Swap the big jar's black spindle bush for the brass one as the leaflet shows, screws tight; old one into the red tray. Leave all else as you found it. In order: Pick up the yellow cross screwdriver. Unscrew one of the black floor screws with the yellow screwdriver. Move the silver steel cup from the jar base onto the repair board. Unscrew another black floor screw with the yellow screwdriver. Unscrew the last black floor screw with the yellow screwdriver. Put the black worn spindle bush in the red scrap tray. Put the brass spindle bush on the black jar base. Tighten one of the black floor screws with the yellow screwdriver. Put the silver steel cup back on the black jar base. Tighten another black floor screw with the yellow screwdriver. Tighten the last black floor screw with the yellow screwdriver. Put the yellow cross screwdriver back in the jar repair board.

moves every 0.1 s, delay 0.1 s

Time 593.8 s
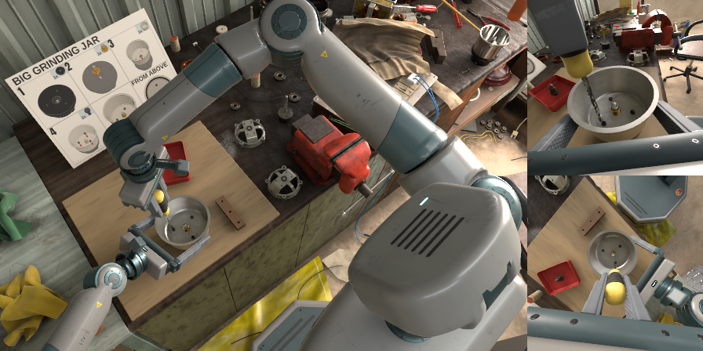C561 R442720348499600500495500400029e514628388 L452754352552550569580500440121e402697224

R501499500500426500500
R502499500500426500500
R502499500500426500500
R502499500500426500500
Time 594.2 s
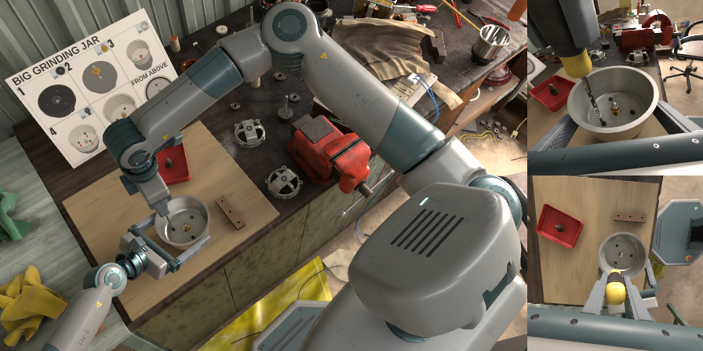C561 R442720348499600500572500430029e514633391 L452754352552550569580500440121e402697224

R502499499500426500500e499515503
R502499499500426500500
R502499500500426500500
R502499500500426500500
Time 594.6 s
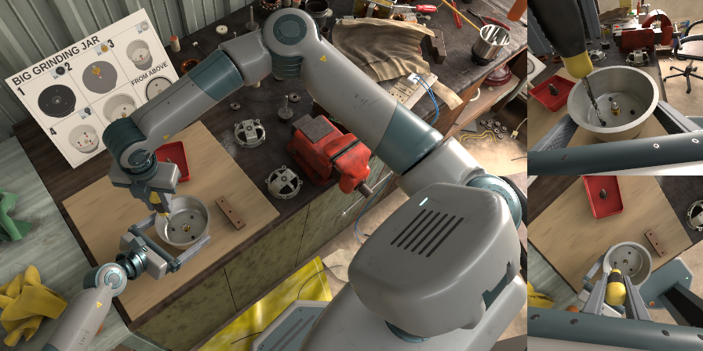C561 R442720348500600499600500508029e514637392 L452754352552550569580500440121e402697224

R502499500500425500500e497511500
R502500500500425500500
R501500500500425501500
R502502500500426501500
